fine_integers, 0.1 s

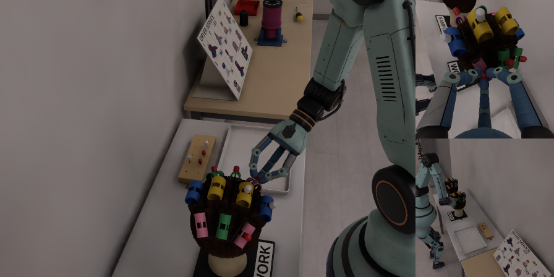R 276 -121 217, 51 63 -58, 73 -68 -9, 8, tips 0 -13 146, 10 6 146, -10 5 145. Base. Camera 223 491 867, 21 -73 -65, -97 -23 -5
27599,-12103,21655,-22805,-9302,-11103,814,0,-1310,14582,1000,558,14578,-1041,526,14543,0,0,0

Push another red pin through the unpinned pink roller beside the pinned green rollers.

27525,-12265,21706,-22846,-9300,-11089,1244,0,-1569,14581,1261,717,14584,-1289,682,14547,-4,-10,-2
